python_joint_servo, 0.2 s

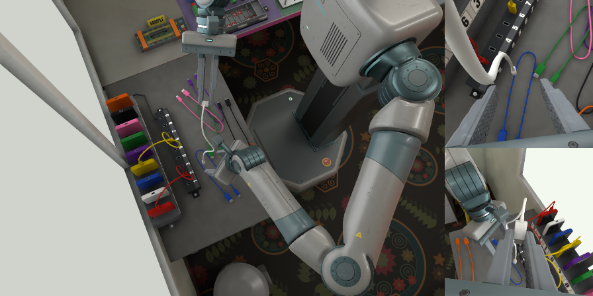R joints 94 39 -84 141 61 -58 54, 487 23 402, 39 66 -64, 86 -51 0, 16. L joints 80 47 -104 127 57 -55 33, 512 121 130, 24 -35 -91, -83 -56 0, 64. Torso joints 800. Base. Camera 609 388 1226, -12 -27 -96, -91 42 0
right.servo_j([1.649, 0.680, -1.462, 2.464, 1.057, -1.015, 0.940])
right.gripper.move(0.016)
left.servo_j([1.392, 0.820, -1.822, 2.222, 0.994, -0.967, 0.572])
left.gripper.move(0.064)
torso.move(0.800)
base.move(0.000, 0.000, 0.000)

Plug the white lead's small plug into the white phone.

right.gripper.move(0.000)
